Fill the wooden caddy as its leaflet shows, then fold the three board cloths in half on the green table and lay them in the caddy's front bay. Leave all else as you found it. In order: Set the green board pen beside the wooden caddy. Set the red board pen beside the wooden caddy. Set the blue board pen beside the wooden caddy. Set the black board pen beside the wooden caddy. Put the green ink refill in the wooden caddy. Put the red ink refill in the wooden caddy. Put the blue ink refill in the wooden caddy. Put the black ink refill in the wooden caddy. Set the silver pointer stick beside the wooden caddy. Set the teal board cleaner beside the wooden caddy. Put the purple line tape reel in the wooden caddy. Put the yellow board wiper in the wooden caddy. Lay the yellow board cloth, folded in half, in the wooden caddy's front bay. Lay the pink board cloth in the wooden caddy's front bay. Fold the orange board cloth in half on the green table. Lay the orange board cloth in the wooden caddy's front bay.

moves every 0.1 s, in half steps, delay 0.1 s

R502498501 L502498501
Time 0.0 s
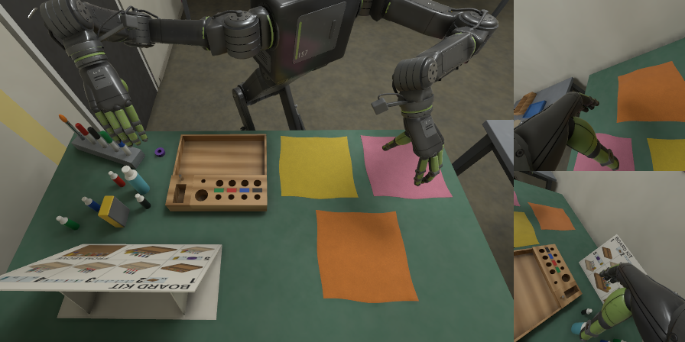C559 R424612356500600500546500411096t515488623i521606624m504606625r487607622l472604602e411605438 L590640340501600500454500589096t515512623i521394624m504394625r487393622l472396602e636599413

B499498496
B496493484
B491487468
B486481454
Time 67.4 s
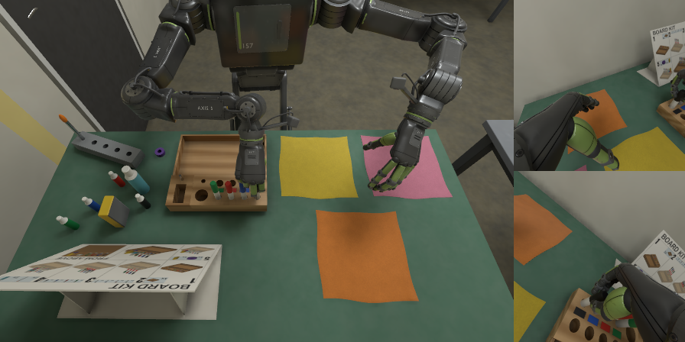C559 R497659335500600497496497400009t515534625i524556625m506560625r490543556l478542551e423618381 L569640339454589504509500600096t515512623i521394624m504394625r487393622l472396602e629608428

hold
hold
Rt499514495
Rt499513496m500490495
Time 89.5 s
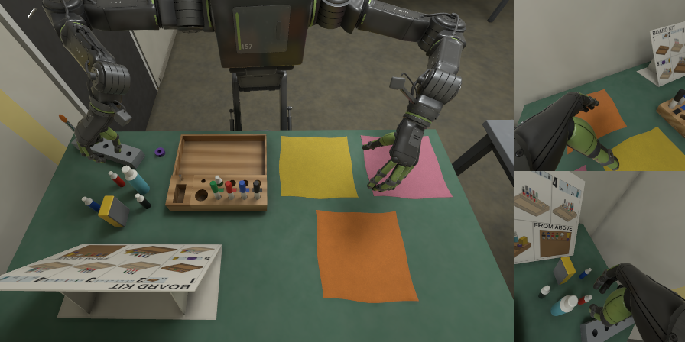C559 R391642354497600499418497443028t515526624i524569625m506569625r490540566l479539560e371591433 L569640339454589504509500600096t515512623i521394624m504394625r487393622l472396602e629608428

R458534507
R472544504
R485550504
R495552504
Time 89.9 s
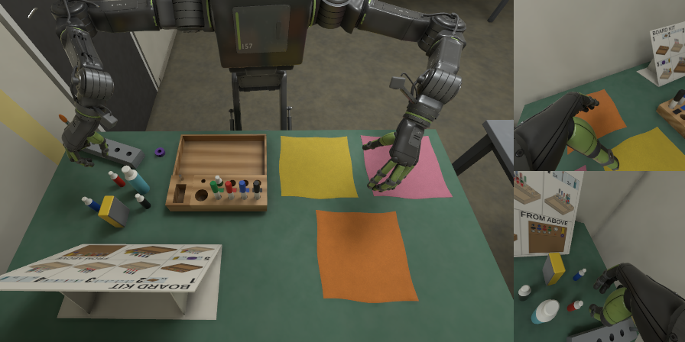C559 R381649355496600499421496439028t515526624i524569625m506569625r490540566l479539560e369597440 L569639339454589504509500600096t515512623i521394624m504394625r487393622l472396602e629608428

R499554504
R500556503
R502552501
R502544501
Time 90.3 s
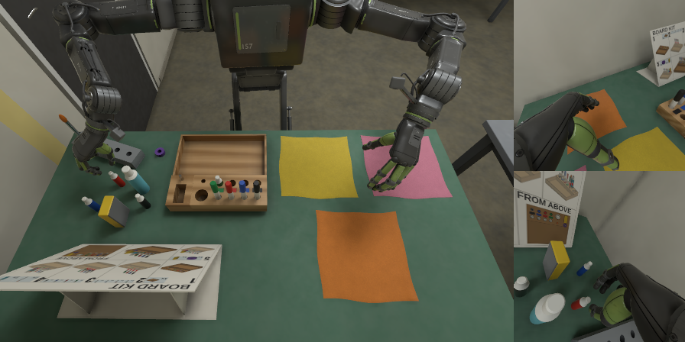C559 R380662355496600499421496439028t515526624i524569625m506569625r490540566l479539560e369598439 L569639339454589504509500600096t515512623i521394624m504394625r487393622l472396602e629608428

R500532503
R500520503
R500510503
hold
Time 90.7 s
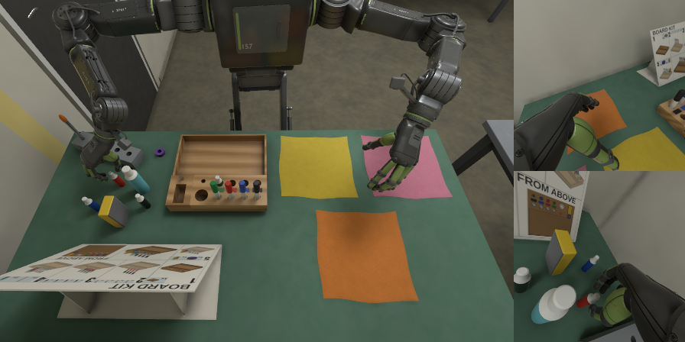C559 R380670355496600499421496439028t515526624i524569625m506569625r490540566l479539560e369599437 L569640339454589504509500600096t515512623i521394624m504394625r487393622l472396602e629608428

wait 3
R502496501
R504496501
hold
hold
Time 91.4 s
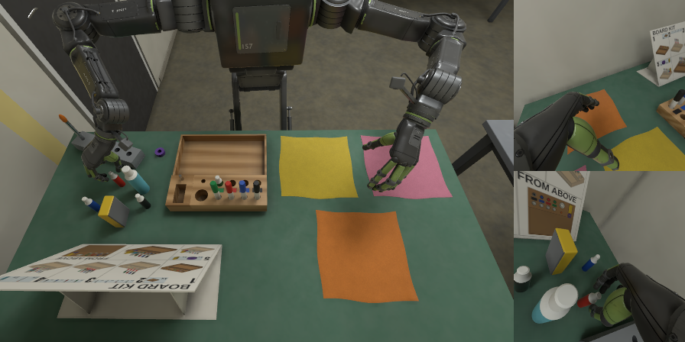C559 R380670355496600499421496439028t515526624i524569625m506569625r490540566l479539560e369599436 L569639339454589504509500600096t515512623i521394624m504394625r487393622l472396602e629608428

Rt500501500i500498500m500499500
R501498498t500505500i500495500m500495500
R502498497i500495500
Rt500504500i500494500m500495500
Rt500503500i500494500m500495500
